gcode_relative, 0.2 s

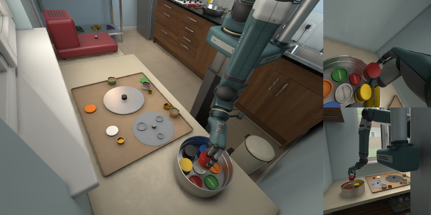R 492 362 154, 26 17 -95, 72 62 30, 33, tips 15 14 124, 15 79 125, 6 45 63. Base. Camera 815 434 626, -46 -53 -71, -83 54 14

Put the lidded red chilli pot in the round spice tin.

G91 G1 X-0.1 Y2.5 Z-1.2 A0.0 B0.0 C0.0 S17.8
